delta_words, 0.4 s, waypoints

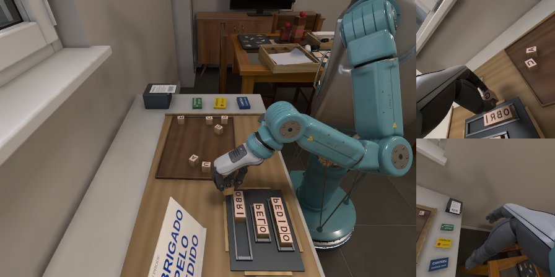R 120 107 927, 0 100 0, -84 0 54, 96, tips 15 -12 123, 21 106 124, 4 106 125. L 48 459 364, 0 100 0, 98 0 22, 11, tips 15 -28 124, 15 -64 125, 7 -44 63. Base. Camera 555, 0 64 77, 100 1 0

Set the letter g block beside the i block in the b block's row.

R near 1 tipaway 0 L right 28 down 14 near 70 cw 12 close 11t500491498i502509498m500500500 B500500500
